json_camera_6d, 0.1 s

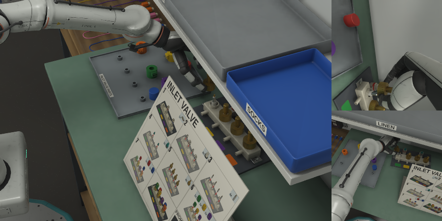R 132 -88 1602, 50 86 9, 74 -48 47, 18, tips 22 38 176, 22 90 178, 10 64 89, -14 61 80, -31 59 72. Base. Camera 1130, -3 -74 -68
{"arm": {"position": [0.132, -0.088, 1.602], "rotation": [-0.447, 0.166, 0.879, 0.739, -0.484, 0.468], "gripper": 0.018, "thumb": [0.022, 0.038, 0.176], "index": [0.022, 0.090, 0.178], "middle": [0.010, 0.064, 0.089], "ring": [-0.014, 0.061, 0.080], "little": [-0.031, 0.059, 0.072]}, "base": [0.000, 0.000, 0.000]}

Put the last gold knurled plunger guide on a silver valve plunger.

{"arm": {"position": [0.143, -0.076, 1.583], "rotation": [-0.435, 0.166, 0.885, 0.753, -0.471, 0.459], "gripper": 0.003, "thumb": [0.022, 0.051, 0.173], "index": [0.023, 0.077, 0.174], "middle": [0.009, 0.064, 0.089], "ring": [-0.014, 0.061, 0.080], "little": [-0.030, 0.059, 0.072]}, "base": [0.000, 0.000, 0.000]}
